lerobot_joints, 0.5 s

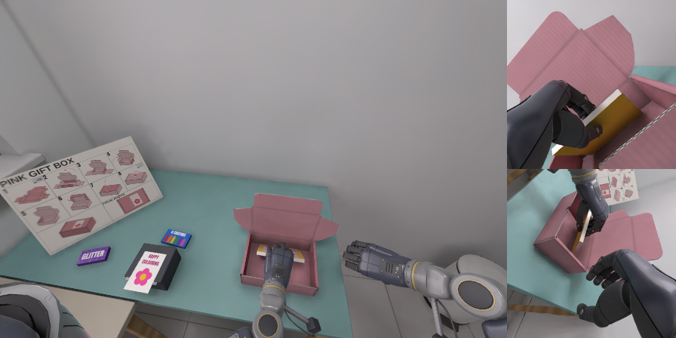R joints 103 52 -103 115 84 -56 -84, 402 -237 882, 50 0 -87, 15 98 9, 40, tips 15 20 125, 21 74 125, 4 74 125, -12 75 122, -28 77 109. L joints -20 -8 -33 92 -81 -49 78, 427 -28 810, 65 3 -76, -76 15 -63, 6, tips 16 -36 125, 22 -58 126, 4 -56 125, -13 -53 122, -27 -52 109. Torso joints 579. Base. Camera 115 13 1448, 74 13 -66, 17 -99 0
{"right_j1.pos": 102.6, "right_j2.pos": 52.1, "right_j3.pos": -102.8, "right_j4.pos": 114.6, "right_j5.pos": 83.5, "right_j6.pos": -56.0, "right_j7.pos": -84.5, "right_grip.pos": 41, "right_thumb_x.pos": 15.3, "right_thumb_y.pos": 19.6, "right_thumb_z.pos": 124.6, "right_index_x.pos": 21.2, "right_index_y.pos": 74.0, "right_index_z.pos": 125.3, "right_middle_x.pos": 4.0, "right_middle_y.pos": 74.2, "right_middle_z.pos": 125.2, "right_ring_x.pos": -12.4, "right_ring_y.pos": 75.1, "right_ring_z.pos": 121.6, "right_little_x.pos": -27.5, "right_little_y.pos": 77.1, "right_little_z.pos": 108.9, "left_j1.pos": -20.3, "left_j2.pos": -8.2, "left_j3.pos": -33.2, "left_j4.pos": 91.9, "left_j5.pos": -81.5, "left_j6.pos": -49.4, "left_j7.pos": 78.2, "left_grip.pos": 6, "left_thumb_x.pos": 16.2, "left_thumb_y.pos": -36.2, "left_thumb_z.pos": 124.6, "left_index_x.pos": 21.9, "left_index_y.pos": -57.6, "left_index_z.pos": 126.3, "left_middle_x.pos": 4.2, "left_middle_y.pos": -56.3, "left_middle_z.pos": 125.2, "left_ring_x.pos": -13.1, "left_ring_y.pos": -53.1, "left_ring_z.pos": 121.6, "left_little_x.pos": -27.1, "left_little_y.pos": -51.9, "left_little_z.pos": 108.8, "t1.pos": 578.7, "forward.pos": 0.0, "left.pos": 0.0, "turn_left.pos": 0.0}

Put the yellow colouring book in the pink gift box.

{"right_j1.pos": 102.5, "right_j2.pos": 52.1, "right_j3.pos": -102.8, "right_j4.pos": 114.6, "right_j5.pos": 83.5, "right_j6.pos": -56.0, "right_j7.pos": -84.5, "right_grip.pos": 42, "right_thumb_x.pos": 15.5, "right_thumb_y.pos": 20.0, "right_thumb_z.pos": 125.1, "right_index_x.pos": 21.2, "right_index_y.pos": 74.8, "right_index_z.pos": 125.2, "right_middle_x.pos": 4.0, "right_middle_y.pos": 74.2, "right_middle_z.pos": 125.3, "right_ring_x.pos": -12.8, "right_ring_y.pos": 75.2, "right_ring_z.pos": 121.5, "right_little_x.pos": -27.8, "right_little_y.pos": 77.7, "right_little_z.pos": 108.9, "left_j1.pos": -20.3, "left_j2.pos": -8.1, "left_j3.pos": -33.2, "left_j4.pos": 91.9, "left_j5.pos": -81.5, "left_j6.pos": -49.5, "left_j7.pos": 78.2, "left_grip.pos": 10, "left_thumb_x.pos": 16.1, "left_thumb_y.pos": -33.4, "left_thumb_z.pos": 124.9, "left_index_x.pos": 21.7, "left_index_y.pos": -59.7, "left_index_z.pos": 126.3, "left_middle_x.pos": 4.1, "left_middle_y.pos": -58.4, "left_middle_z.pos": 125.3, "left_ring_x.pos": -13.0, "left_ring_y.pos": -55.2, "left_ring_z.pos": 121.5, "left_little_x.pos": -27.1, "left_little_y.pos": -54.9, "left_little_z.pos": 108.8, "t1.pos": 578.7, "forward.pos": -0.2, "left.pos": 0.0, "turn_left.pos": 0.0}
